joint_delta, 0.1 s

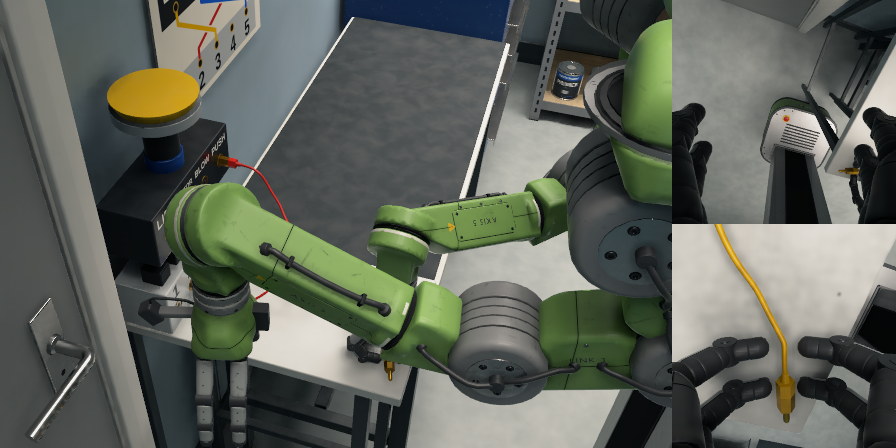R joints -40 -34 50 81 138 121 -19, 308 -9 -3, 0 -1 -100, -95 -31 0, 20, tips 19 -18 130, 18 18 130, -18 18 130, -18 -18 130. L joints 7 -30 90 56 113 156 -148, 449 240 187, 0 0 -100, 28 -96 0, 126, tips 18 74 147, 18 -74 147, -18 -74 147, -18 74 147. Torso joints 749. Base. Camera 185 722 932, 21 -71 -67, -95 -30 3

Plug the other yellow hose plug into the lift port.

R501502496498502495502501t500500501i500499501m500499501r500501501 L500502500498500500500500 B500500500
